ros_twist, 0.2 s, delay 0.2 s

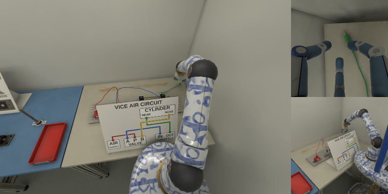R 706 -250 97, 48 -33 -81, -68 45 -58, 37, tips 0 -27 147, 23 14 146, -23 14 146. Base. Head -8 50. Camera 17 140 735, 64 -9 -77, -14 -99 0

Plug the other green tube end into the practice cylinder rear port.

twist: {linear: {x: 0.000, y: 0.000, z: 0.000}, angular: {x: 0.00, y: 0.00, z: 0.00}}
gripper: {position: 0.037}
thumb: {thumb_x: 0.000, thumb_y: 0.000, thumb_z: 0.000}
index: {index_x: 0.000, index_y: 0.000, index_z: 0.000}
middle: {middle_x: 0.000, middle_y: 0.000, middle_z: 0.000}
cmd_vel: {linear: {x: 0.000, y: 0.000}, angular: {z: 0.00}}
head: {pan: 0.00, tilt: 0.00}
